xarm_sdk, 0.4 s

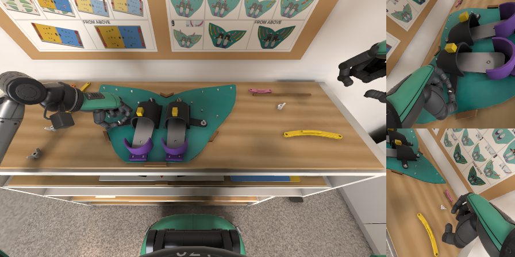R 413 -351 180, 0 1 -100, 85 52 0, 14, tips 17 26 107, 17 68 108, 7 43 74, -10 40 66, -21 39 59. L 450 235 18, 0 0 -100, -71 71 0, 5, tips 17 -32 107, 18 -59 108, 6 -44 64, -10 -42 57, -22 -41 52. Base. Head 0 43. Camera 172 0 386, 57 0 -82, 0 -100 0
right.set_servo_cartesian([412.8, -351.1, 179.6, 180.0, -0.5, 121.5])
right.set_gripper_position(125)
right.move_thumb(17.2, 26.5, 106.8)
right.move_index(17.1, 68.0, 107.9)
right.move_middle(6.6, 43.1, 74.4)
right.move_ring(-10.1, 39.8, 66.0)
right.move_little(-21.4, 39.3, 59.2)
left.set_servo_cartesian([449.7, 235.0, 17.6, 179.8, 0.2, -134.9])
left.set_gripper_position(46)
left.move_thumb(17.0, -31.7, 107.3)
left.move_index(18.2, -59.4, 108.4)
left.move_middle(6.3, -44.5, 64.1)
left.move_ring(-9.6, -41.7, 57.3)
left.move_little(-21.7, -41.3, 52.4)
base.move(0.0, 0.0, 0.0)
head.move(0.0, 42.9)

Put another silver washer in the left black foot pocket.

right.set_servo_cartesian([412.9, -351.1, 179.6, 180.0, -0.5, 121.5])
right.set_gripper_position(126)
right.move_thumb(17.2, 25.5, 106.9)
right.move_index(17.5, 68.6, 108.0)
right.move_middle(6.6, 43.1, 74.5)
right.move_ring(-10.2, 39.7, 66.0)
right.move_little(-21.1, 39.3, 59.1)
left.set_servo_cartesian([449.8, 235.2, 17.3, 179.8, 0.3, -134.9])
left.set_gripper_position(68)
left.move_thumb(17.1, -29.6, 107.2)
left.move_index(18.1, -61.5, 108.3)
left.move_middle(6.3, -44.5, 64.0)
left.move_ring(-9.6, -41.8, 57.1)
left.move_little(-21.3, -40.9, 52.7)
head.move(0.0, 42.7)
